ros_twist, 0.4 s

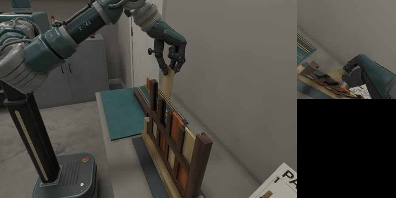R 580 -475 382, 3 -17 -99, 99 14 0, 1, tips 15 37 124, 24 53 126, 6 54 125, -10 42 56, -22 42 51. Base. Camera 425 -944 571, 17 85 -51, 98 -19 1

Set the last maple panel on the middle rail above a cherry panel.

twist: {linear: {x: -0.013, y: -0.047, z: -0.029}, angular: {x: 0.00, y: 0.00, z: 0.00}}
gripper: {position: 0.000}
thumb: {thumb_x: 0.000, thumb_y: 0.000, thumb_z: 0.000}
index: {index_x: 0.000, index_y: 0.000, index_z: 0.000}
middle: {middle_x: 0.000, middle_y: 0.000, middle_z: 0.000}
ring: {ring_x: 0.000, ring_y: 0.000, ring_z: 0.000}
little: {little_x: 0.000, little_y: 0.000, little_z: 0.000}
cmd_vel: {linear: {x: 0.000, y: 0.000}, angular: {z: 0.000}}
